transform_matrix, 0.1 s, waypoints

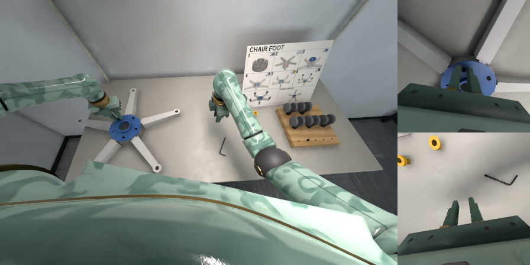R 480 -6 92, 1 1 -100, -93 -36 -1, 24. L 398 476 67, 0 0 -100, 47 -88 0, 16. Base. Camera 115 12 617, 45 9 -89, 19 -98 0
right matrix: 0.364 -0.931 0.006 0.480 -0.931 -0.364 0.007 -0.006 -0.004 -0.008 -1.000 0.092; gripper: 0.024
left matrix: 0.885 0.467 0.003 0.398 0.467 -0.885 -0.001 0.476 0.002 0.002 -1.000 0.067; gripper: 0.016
base: 0.000 0.000 0.000

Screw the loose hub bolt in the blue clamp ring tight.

right matrix: 0.369 -0.929 0.001 0.479 -0.929 -0.369 0.008 -0.006 -0.007 -0.004 -1.000 0.093
left matrix: 0.326 0.945 0.003 0.398 0.945 -0.326 0.001 0.476 0.002 0.002 -1.000 0.067
